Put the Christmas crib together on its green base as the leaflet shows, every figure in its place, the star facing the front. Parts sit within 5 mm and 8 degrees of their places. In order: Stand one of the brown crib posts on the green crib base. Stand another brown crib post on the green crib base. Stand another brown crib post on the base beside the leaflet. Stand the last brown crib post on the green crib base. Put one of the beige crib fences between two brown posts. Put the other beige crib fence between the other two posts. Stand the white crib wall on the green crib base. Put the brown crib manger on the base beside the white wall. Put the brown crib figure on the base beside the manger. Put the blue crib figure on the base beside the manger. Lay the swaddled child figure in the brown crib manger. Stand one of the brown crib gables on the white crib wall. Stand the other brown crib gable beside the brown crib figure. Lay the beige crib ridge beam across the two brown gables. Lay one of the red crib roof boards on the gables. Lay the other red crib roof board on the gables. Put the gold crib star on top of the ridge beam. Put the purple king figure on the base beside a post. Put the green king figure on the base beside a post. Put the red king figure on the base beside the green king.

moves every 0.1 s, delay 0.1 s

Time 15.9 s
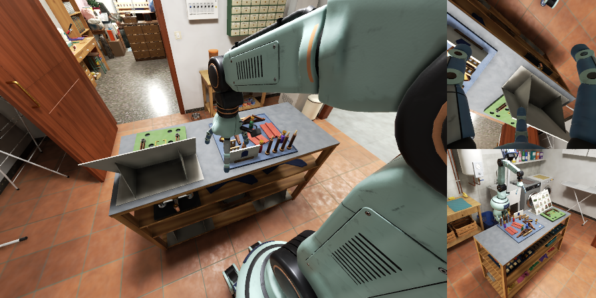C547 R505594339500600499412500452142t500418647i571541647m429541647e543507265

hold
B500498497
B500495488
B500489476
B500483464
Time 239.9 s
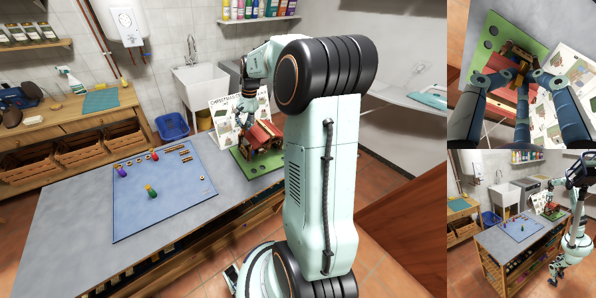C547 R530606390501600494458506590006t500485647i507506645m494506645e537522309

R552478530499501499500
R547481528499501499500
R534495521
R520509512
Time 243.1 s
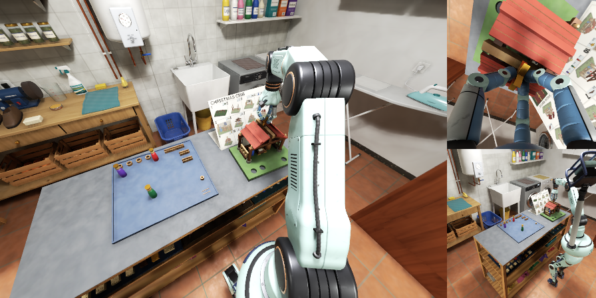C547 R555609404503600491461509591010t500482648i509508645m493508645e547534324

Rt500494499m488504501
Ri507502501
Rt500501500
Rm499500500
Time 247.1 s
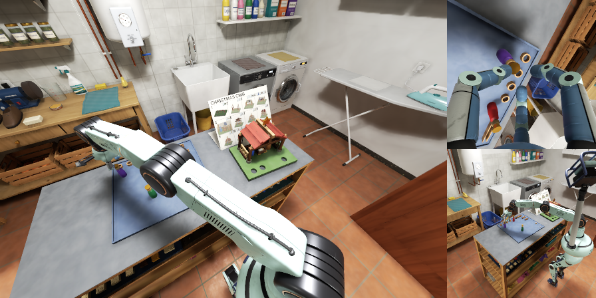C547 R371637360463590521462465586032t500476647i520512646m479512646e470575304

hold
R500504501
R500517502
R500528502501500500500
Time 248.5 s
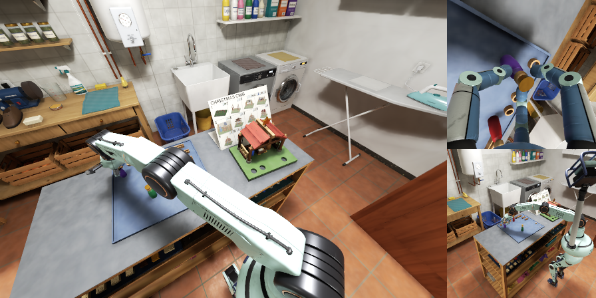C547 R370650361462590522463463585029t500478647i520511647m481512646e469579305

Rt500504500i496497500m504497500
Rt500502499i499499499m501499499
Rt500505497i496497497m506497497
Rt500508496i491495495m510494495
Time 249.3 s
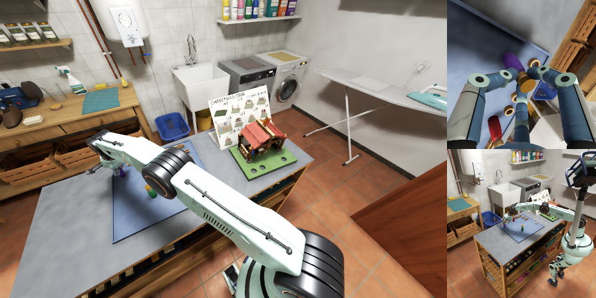C547 R370650361462590522463463585016t500486646i516509646m487508646e469579305

R501479500t500507497i491496496m510494495
R501481500
R500489500i491495496
Rm511493494
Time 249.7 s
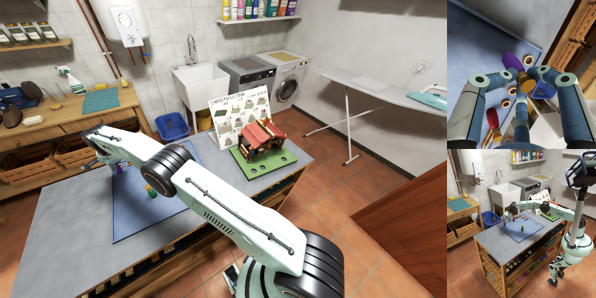C547 R370642361462590522463463585016t500486646i515509646m487508646e470576305

Rt500508497i490495496
hold
R502496500t500508496i490495495
R507486499
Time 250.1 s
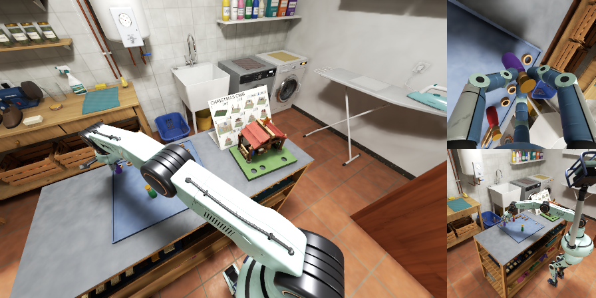C547 R370641361462590522462463585016t500486646i515509646m486508646e469576305

R516479497t500509496m512492493
R531485494i490494495
R543495492500501499500
R552499490
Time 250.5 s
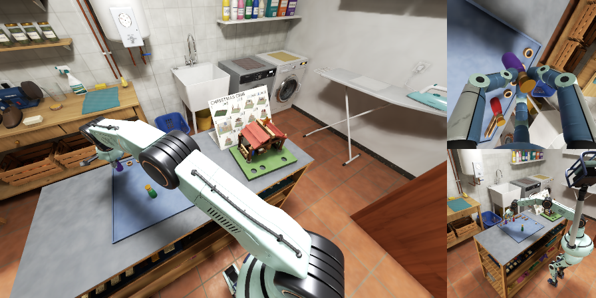C547 R375635360462590522463463585016t500486646i515509646m486508646e476561303

R558500489
R563500488
R565500488500500498500
R564500488
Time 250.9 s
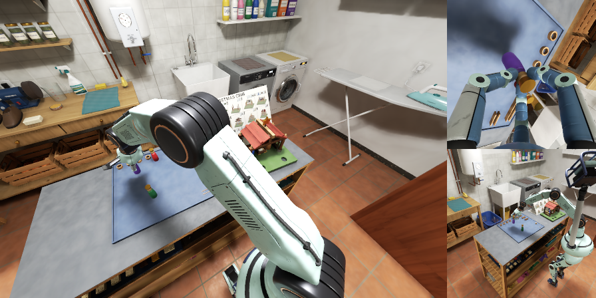C547 R399635356462590523463462585016t500486646i515509646m486508646e491538300

R563500488500501498500
R564500488
R564500489
R563500489500500498500
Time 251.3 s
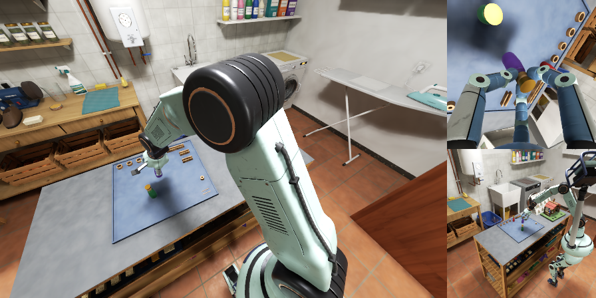C547 R431634350463590525464462585016t500486646i515509646m486508646e508523294

R563501489
R563501489499501498500
R564500491
R564500495500500498500
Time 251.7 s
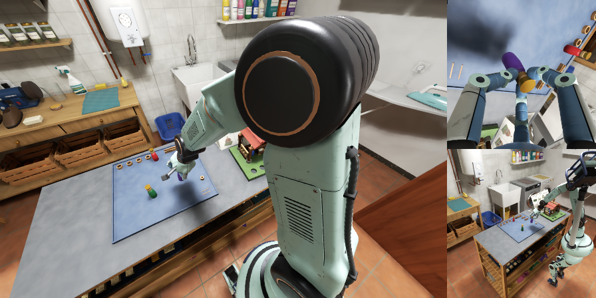C547 R458634345464590525464462585016t500486646i515509646m486508646e523515287

R564501500
R563501506500501499500
R563501511500501499500
R563501517
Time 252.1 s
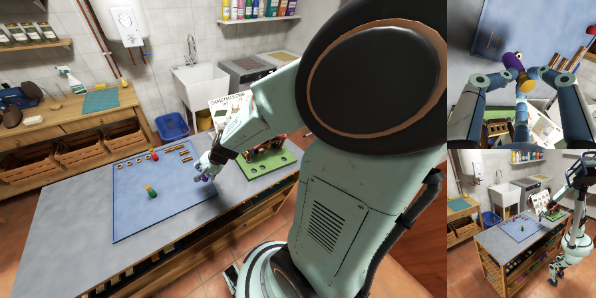C547 R486633344465590526464461585016t500486646i515509646m486508646e535510280

R562501522500501498500
R559501524
R559501526i490495496m513493493
R559500526501500499500
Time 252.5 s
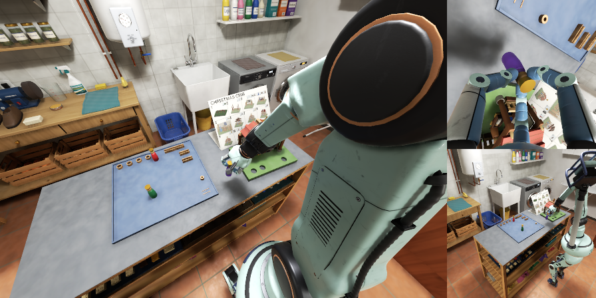C547 R513633353466590527464461585016t500486646i515509646m486508646e540510281

R560500526501501498500
R559500526
R559500527
R561500527
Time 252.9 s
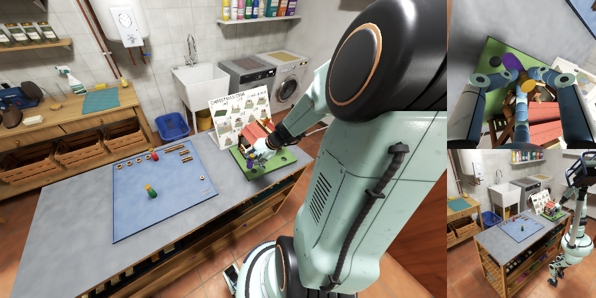C547 R535633362467590528465461585016t500486646i515509646m487508646e546512290

R561500527501501498500
R560500526
R560500526
R557504525
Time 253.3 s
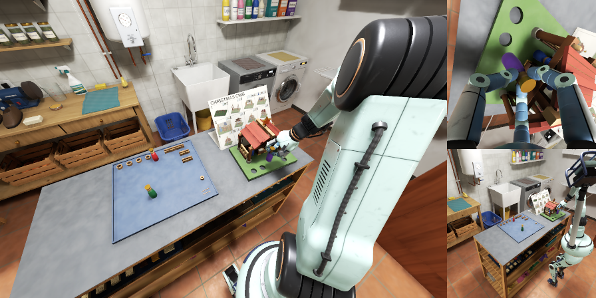C547 R565633375468590528465461585016t500486646i515509646m487508646e556517301

R554510523501501499500
R539518516
R520526508
R506522503
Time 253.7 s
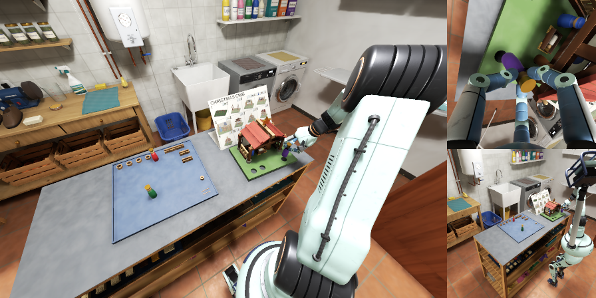C547 R587637384468590529465461585016t500486646i515509646m487508646e568526311

hold
R499502500
R499500500
hold
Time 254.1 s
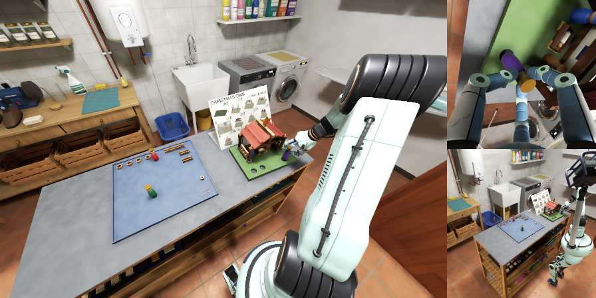C547 R589643385469590529465460585016t500486646i515509646m487508646e571529314

R500501500
R500504500
R500505500
R500505500
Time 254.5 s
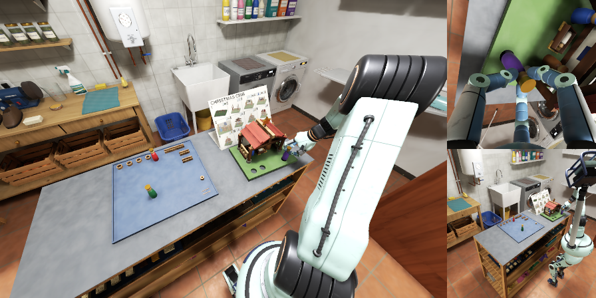C547 R588644385469590529465460585016t500486646i515509646m487508646e571529314

R500506499
R500506499
R500506500
R500506500
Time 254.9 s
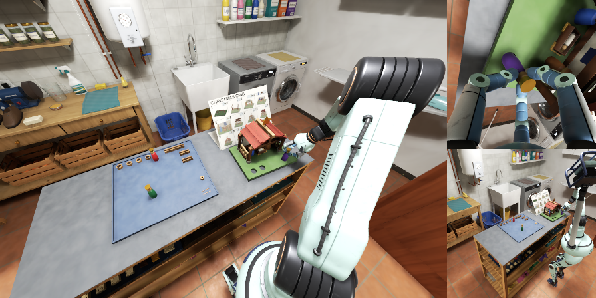C547 R588646385469590529465460585016t500486646i515509646m487508646e572530315

R500506500
R500505500
R500504500
R500503500
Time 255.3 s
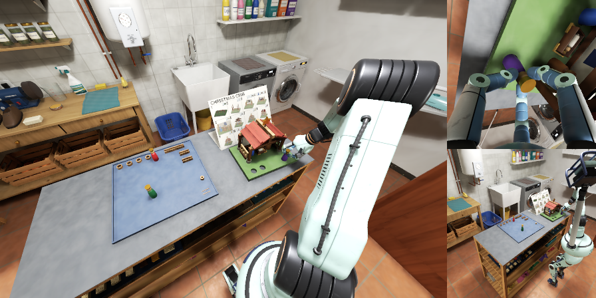C547 R588649385469590529465460585016t500486646i515509646m487508646e572531316

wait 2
Rt499506497i492496496m509495495
Rt500502499i498499499m503498499
Rt500499500i501501500m499501500
Rt500496500i503501500m497501500
Rt500493500i504502500m495502500
